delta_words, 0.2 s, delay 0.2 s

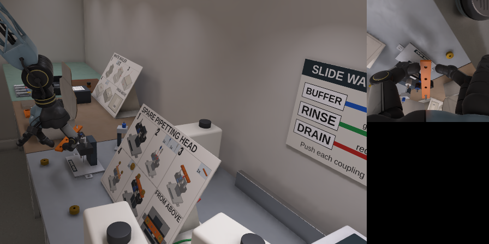R -380 490 921, 6 97 24, -97 -1 24, 33, tips 0 -29 158, 30 124 158, 0 27 160, -30 124 157. Camera 592, 3 37 93, 100 -8 0

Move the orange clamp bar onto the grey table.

R left 23 down 2 away 11 cw 12 close 1t500500500i500501499m500500500r500500500
